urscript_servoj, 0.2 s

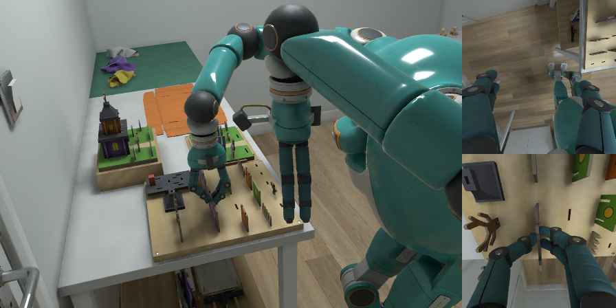R joints 117 34 -91 87 -80 75 62, 491 21 60, 0 1 -100, -97 -24 -1, 0, tips 0 -9 145, 12 7 146, -12 7 146. L joints 92 101 -34 127 -57 107 -32, 329 308 272, 0 0 -100, 0 -100 0, 126, tips 0 75 145, 12 -74 147, -12 -74 147. Torso joints 426. Base. Camera 392 857 631, 4 -88 -48, -100 -1 -7
servoj([2.0368, 0.5945, -1.5901, 1.5217, -1.3916, 1.3102, 1.0802]) # right
rq_move(255) # right
set_thumb([0.000, -0.009, 0.145]) # right
set_index([0.012, 0.007, 0.146]) # right
set_middle([-0.012, 0.007, 0.146]) # right
servoj([1.5978, 1.7570, -0.5976, 2.2087, -1.0022, 1.8683, -0.5521]) # left
rq_move(0) # left
set_thumb([0.000, 0.075, 0.145]) # left
set_index([0.012, -0.074, 0.147]) # left
set_middle([-0.012, -0.074, 0.147]) # left
set_torso([0.426])
set_base([0.000, 0.000, 0.0000])

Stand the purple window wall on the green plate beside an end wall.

servoj([2.0423, 0.5978, -1.5862, 1.5239, -1.3873, 1.3155, 1.0800]) # right
set_thumb([0.000, 0.009, 0.135]) # right
set_index([0.012, -0.007, 0.140]) # right
set_middle([-0.012, -0.006, 0.140]) # right
set_base([0.000, 0.000, -0.0001])
